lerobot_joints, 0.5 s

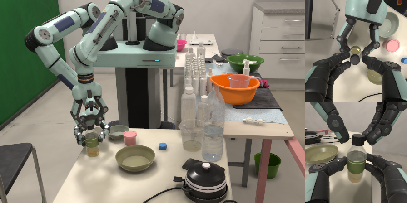R joints 20 85 15 108 8 -92 77, 694 -64 72, 94 24 -26, 25 -97 0, 43, tips 0 -33 176, 15 32 178, -15 33 178. L joints -27 75 -11 58 -27 65 -48, 696 -61 149, 0 0 -100, -51 86 0, 32, tips 0 28 176, 15 -27 178, -15 -26 177. Torso joints 451. Camera 1835 325 737, -91 -11 -39, -11 99 -3
{"right_j1.pos": 19.8, "right_j2.pos": 85.2, "right_j3.pos": 15.3, "right_j4.pos": 108.0, "right_j5.pos": 8.0, "right_j6.pos": -92.1, "right_j7.pos": 77.0, "right_grip.pos": 29, "right_thumb_x.pos": 0.0, "right_thumb_y.pos": -33.2, "right_thumb_z.pos": 176.1, "right_index_x.pos": 15.2, "right_index_y.pos": 31.9, "right_index_z.pos": 177.6, "right_middle_x.pos": -15.2, "right_middle_y.pos": 33.5, "right_middle_z.pos": 177.6, "left_j1.pos": -26.7, "left_j2.pos": 75.2, "left_j3.pos": -11.0, "left_j4.pos": 58.0, "left_j5.pos": -26.9, "left_j6.pos": 64.8, "left_j7.pos": -48.2, "left_grip.pos": 21, "left_thumb_x.pos": 0.0, "left_thumb_y.pos": 28.0, "left_thumb_z.pos": 176.1, "left_index_x.pos": 15.2, "left_index_y.pos": -26.9, "left_index_z.pos": 177.7, "left_middle_x.pos": -15.2, "left_middle_y.pos": -26.4, "left_middle_z.pos": 177.4, "t1.pos": 450.7}

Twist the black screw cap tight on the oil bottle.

{"right_j1.pos": 19.8, "right_j2.pos": 85.2, "right_j3.pos": 15.3, "right_j4.pos": 108.0, "right_j5.pos": 7.9, "right_j6.pos": -92.1, "right_j7.pos": 77.0, "right_grip.pos": 19, "right_thumb_x.pos": 0.0, "right_thumb_y.pos": 1.0, "right_thumb_z.pos": 163.1, "right_index_x.pos": 15.2, "right_index_y.pos": 4.1, "right_index_z.pos": 167.8, "right_middle_x.pos": -15.2, "right_middle_y.pos": 5.8, "right_middle_z.pos": 168.8, "left_j1.pos": -28.8, "left_j2.pos": 75.7, "left_j3.pos": -15.2, "left_j4.pos": 58.0, "left_j5.pos": -21.8, "left_j6.pos": 64.4, "left_j7.pos": -27.6, "left_grip.pos": 21, "left_thumb_x.pos": 0.0, "left_thumb_y.pos": 28.5, "left_thumb_z.pos": 176.1, "left_index_x.pos": 15.2, "left_index_y.pos": -27.4, "left_index_z.pos": 177.7, "left_middle_x.pos": -15.2, "left_middle_y.pos": -26.3, "left_middle_z.pos": 177.5, "t1.pos": 450.7}
